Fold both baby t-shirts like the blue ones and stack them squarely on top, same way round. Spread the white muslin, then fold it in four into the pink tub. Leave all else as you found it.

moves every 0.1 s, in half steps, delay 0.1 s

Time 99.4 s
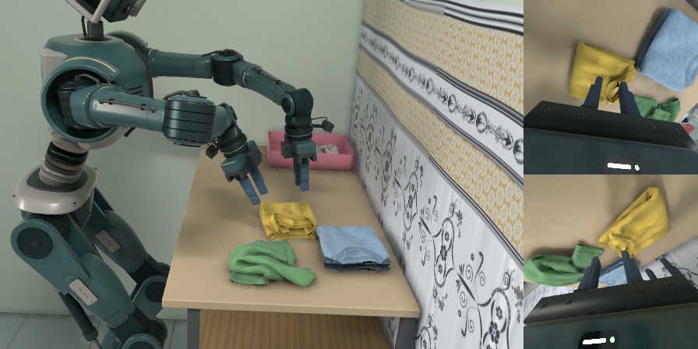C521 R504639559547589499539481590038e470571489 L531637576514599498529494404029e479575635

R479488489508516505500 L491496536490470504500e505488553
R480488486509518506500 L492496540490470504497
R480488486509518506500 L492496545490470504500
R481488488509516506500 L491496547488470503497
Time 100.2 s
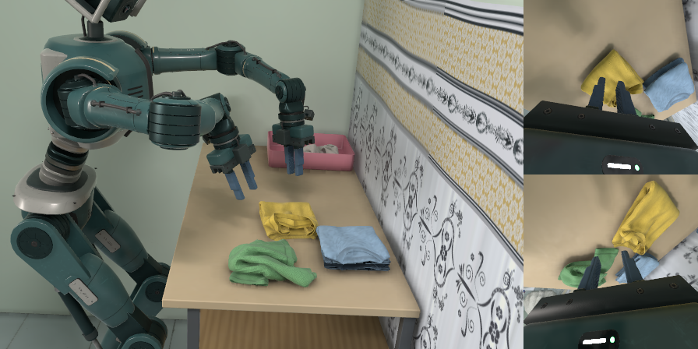C521 R496634554538592500561475575038e464570482 L528635594513598488567483428020e479573661

R488492491509518506500 L489500566488470503500e480494575
R490494495507516507500 L489500563490472504500
R493496497505510504500 L495500541495482503500
hold
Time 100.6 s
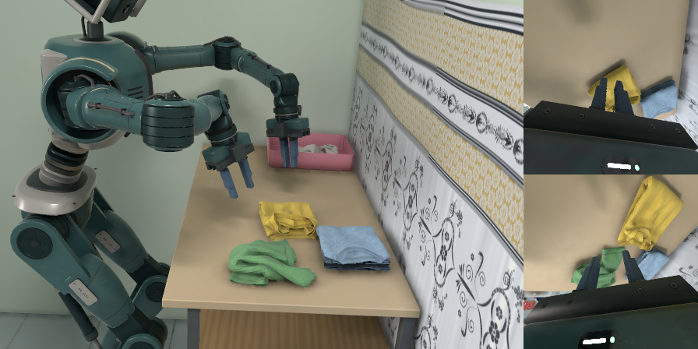C521 R493633553534594500571474566041e462571480 L525635607514598484580479444014e476572676

hold
hold
R509504504498486504500 L499500505501498502500
R518506510494472509504e508492505 L499498510501494502500
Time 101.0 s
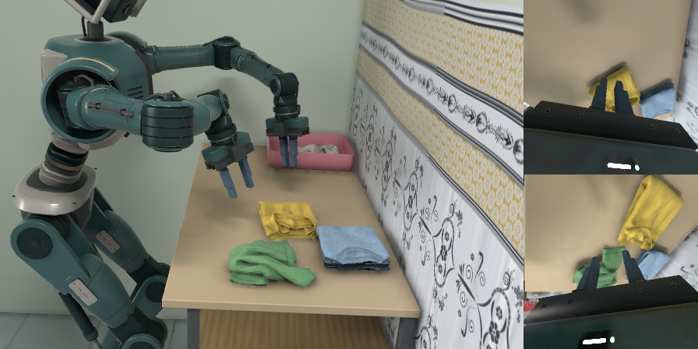C521 R493633553534594501571474566041e461571480 L525635608514598484581479445014e475572678

R524508513493466511500e514490515 L499498514501490502500
R528508516495466510504 L499498517502490503500
R533510515495466510500 L500498519502492503500
R535512516495468510500 L501496521502492503500
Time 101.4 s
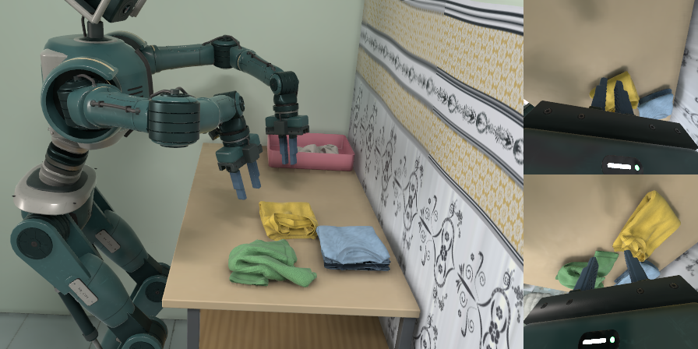C521 R500635556525597504552483584048e465570483 L525635612513598486585482451014e474572680

R538512519493468511500 L501496521502490503500
R538512519493466511505 L500496523502490503500
R538512519495466510500 L499496522502492503500
R538512519495466510500 L499496522501492502500
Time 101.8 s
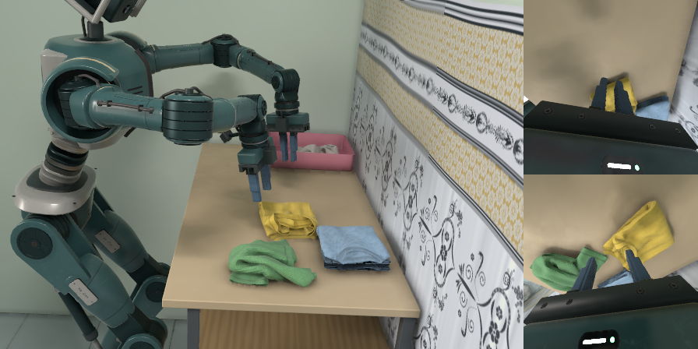C521 R507637559517598504535490593053e469570488 L525634616512599488588484456014e474571681

R538512519495468510500 L501496521501490502500
R535512519495468510505 L502496522502490503500
R533510515495466510500 L500496519502492503500
R530510514495466510500 L499496517502492503500
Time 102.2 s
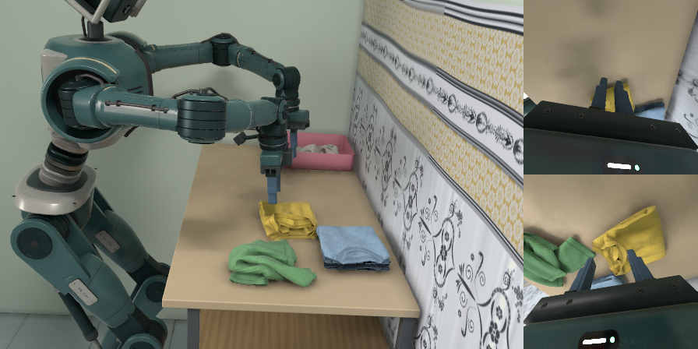C521 R514640563508600504512495599058e474572495 L525633620510599490591486462014e473571684

R526508515495468510500 L499498514502492503500
R522508513494468509500 L501498513502492503500
R513504506496480505500 L500500507501494502500
R504502500499492503503 L499500503
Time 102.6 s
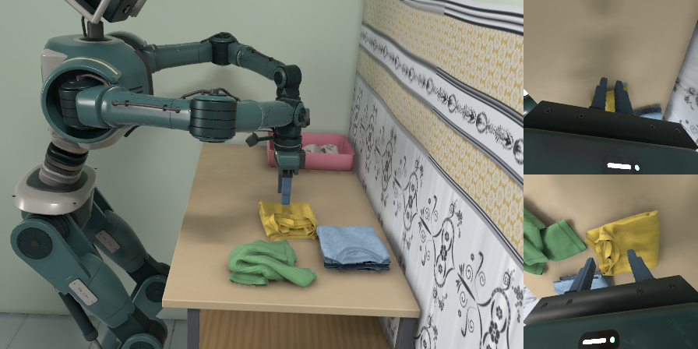C521 R519641566500600500489500599058e479573503 L525633623509599491594489467014e472571685

hold
R500500500
hold
hold
